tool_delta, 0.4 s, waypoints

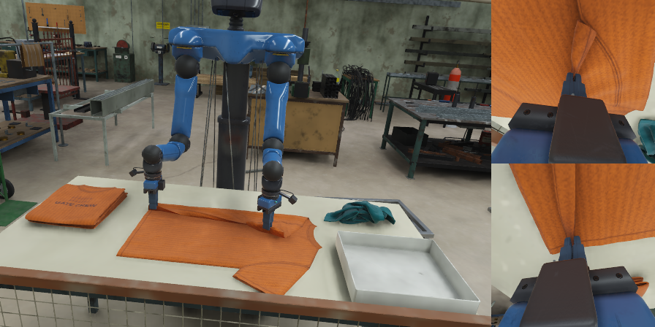R -337 706 1350, 0 100 -1, -7 -1 -100, 6. L 128 695 1218, -1 100 -2, 58 2 81, 3. Base. Camera 736, 2 35 94, 100 -6 0

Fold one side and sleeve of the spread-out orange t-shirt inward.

R500500505501500500501 L498497513498500501498 B500500500
